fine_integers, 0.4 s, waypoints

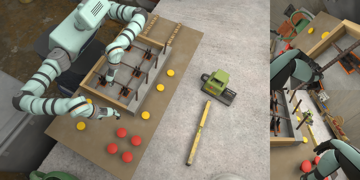R 589 -376 363, 0 0 -100, 82 58 0, 66, tips 12 0 105, 18 78 106, 3 78 106. L 470 -169 293, -2 21 -98, -15 97 21, 5, tips 13 -27 105, 19 -43 106, 4 -46 105. Base. Camera 844 -593 1217, -22 41 -88, 88 48 0
58876,-37613,36331,14472,27878,49,6589,1209,-36,10453,1776,7805,10586,295,7822,10551,47013,-16940,29306,2420,-31083,-3257,480,1259,-2707,10517,1895,-4279,10571,382,-4615,10470,0,0,0

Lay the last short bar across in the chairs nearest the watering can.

58895,-37541,36330,14471,27878,48,6576,1216,-26,10455,1771,7769,10579,300,7763,10549,46943,-16955,27563,2293,-31043,-3216,0,1607,-4083,10108,1718,-3640,10307,390,-4390,10426,0,0,0
